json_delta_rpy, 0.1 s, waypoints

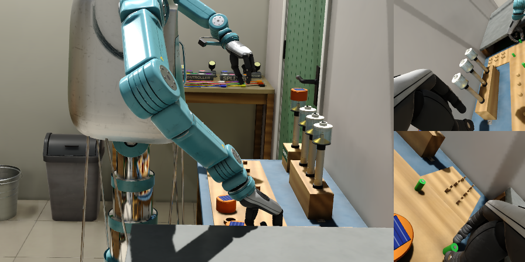R 334 -360 797, -1 0 -100, 100 9 -1, 7, tips 15 31 124, 15 62 125, 6 44 74. L 343 293 1064, 17 -20 -97, -60 76 -26, 6, tips 15 -32 124, 16 -62 126, 6 -43 74. Base. Camera 134 -1652 1404, 3 97 -26, 100 -2 3

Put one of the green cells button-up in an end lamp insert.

{"right": {"position": {"x": 0.1, "y": -0.1, "z": 0.1}, "rotation": {"roll": 0.4, "pitch": 0.0, "yaw": 0.5}, "grip": 0.00, "thumb": {"thumb_x": 0.0, "thumb_y": 4.6, "thumb_z": 0.0}, "index": {"index_x": 1.2, "index_y": -6.4, "index_z": 0.0}, "middle": {"middle_x": -0.1, "middle_y": 0.1, "middle_z": 0.2}}, "left": {"position": {"x": 0.0, "y": 0.4, "z": -0.1}, "rotation": {"roll": 0.0, "pitch": 0.2, "yaw": 0.3}, "thumb": {"thumb_x": 0.0, "thumb_y": 0.2, "thumb_z": 0.0}, "index": {"index_x": -0.1, "index_y": 0.1, "index_z": 0.0}, "middle": {"middle_x": -0.1, "middle_y": -0.1, "middle_z": 0.2}}, "base": {"forward": 0.0, "left": -0.1, "turn_left": 0.0}}
